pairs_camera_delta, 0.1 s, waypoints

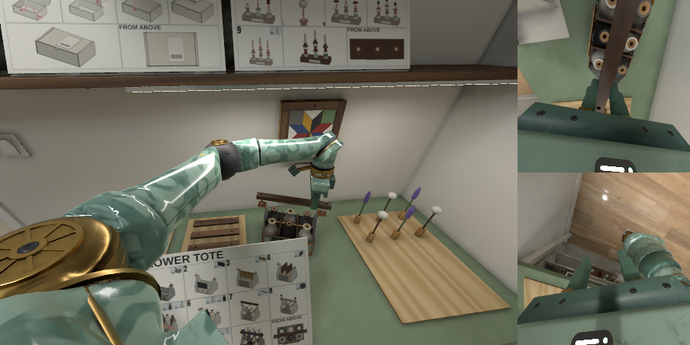R 517 459 77, 2 83 55, -73 39 -56, 48. L 189 103 623, 1 83 55, 21 -54 81, 21. Base. Head 42 34. Camera 1464, 0 -83 -56

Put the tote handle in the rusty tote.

R: position x=+0 y=-1 z=+0 rotation rx=-0.3 ry=+0.5 rz=+0.4 grip=+1 | L: position x=+3 y=-2 z=+15 rotation rx=+0.7 ry=-0.5 rz=-0.8 grip=-10 | base forward=+0 left=+1 turn_left=+0.0 | head pan=-0.3 tilt=+0.0
